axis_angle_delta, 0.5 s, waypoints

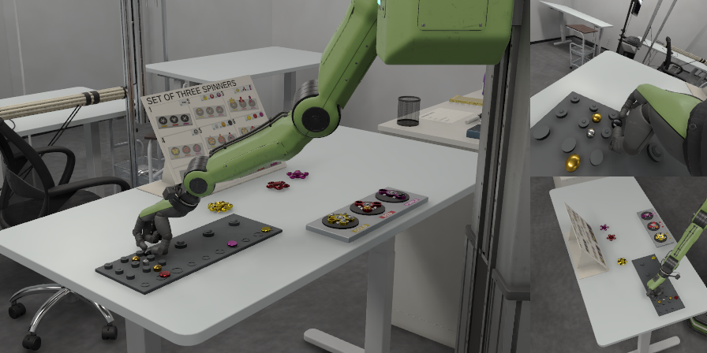R 562 -331 10, 17 19 -97, 76 -65 0, 10, tips 17 29 106, 18 64 108, 7 44 74, -10 40 66. Camera 283 1114 668, 2 -95 -32, -100 -2 0

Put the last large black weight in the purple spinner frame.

position: 0.0 0.0 -0.2; gripper: 0.4; thumb: 0.0 0.4 -0.2; index: 0.1 -0.6 -0.2; middle: 0.0 0.0 -0.3; ring: 0.0 0.0 -0.3
